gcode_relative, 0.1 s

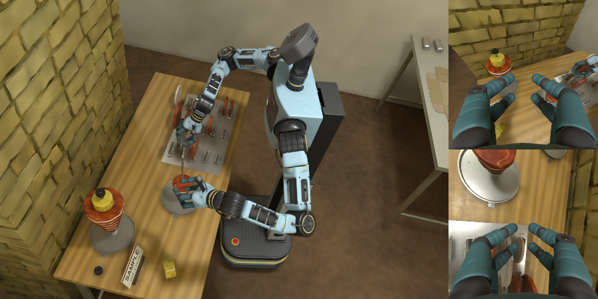R 474 -31 192, 41 25 -88, 91 -10 40, 16, tips 19 -16 131, 19 16 131, -19 16 131, -19 -16 131. L 451 387 441, 72 -49 -48, -56 -83 0, 26, tips 19 21 131, 19 -21 131, -19 -21 131, -19 21 131. Base. Camera 421 1056 1531, -8 -61 -78, -99 0 10

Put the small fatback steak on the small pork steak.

T1 G91 G1 X6.8 Y-10.9 Z-5.1 A-0.7 B3.7 C-1.8 S15.9
T2 G91 G1 X0.0 Y0.0 Z0.0 A0.0 B0.0 C0.0 S25.6
